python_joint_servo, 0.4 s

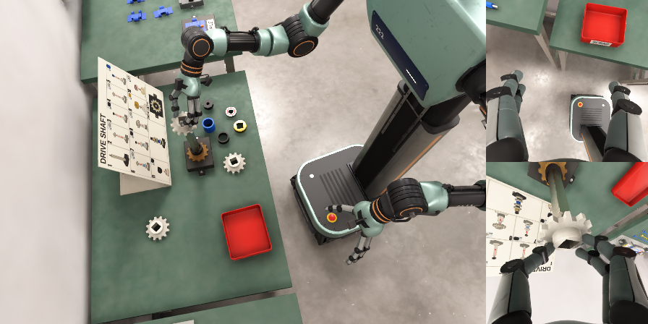R joints 24 7 90 28 -83 -110, 640 -197 282, 48 36 -80, -43 89 14, 35, tips 0 -27 145, 12 30 147, -12 20 145. L joints -39 24 138 9 -68 109, 330 280 203, 50 0 -87, 0 -100 0, 126, tips 0 75 145, 12 -74 147, -12 -74 147. Torso joints 858. Base. Camera 584 381 1155, -7 -39 -92, -94 34 -7
right.servo_j([0.415, 0.127, 1.577, 0.496, -1.456, -1.919])
right.gripper.move(0.035)
right.move_thumb(0.000, -0.027, 0.145)
right.move_index(0.012, 0.030, 0.147)
right.move_middle(-0.012, 0.020, 0.145)
left.servo_j([-0.687, 0.415, 2.414, 0.156, -1.178, 1.901])
left.gripper.move(0.126)
left.move_thumb(0.000, 0.075, 0.145)
left.move_index(0.012, -0.074, 0.147)
left.move_middle(-0.012, -0.074, 0.147)
torso.move(0.858)
base.move(0.000, 0.000, 0.000)

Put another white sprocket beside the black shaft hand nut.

right.servo_j([0.399, 0.239, 1.635, 0.569, -1.470, -1.834])
right.gripper.move(0.020)
right.move_thumb(0.000, -0.018, 0.143)
right.move_index(0.012, 0.020, 0.145)
right.move_middle(-0.012, 0.021, 0.145)
left.servo_j([-0.688, 0.415, 2.414, 0.155, -1.178, 1.901])
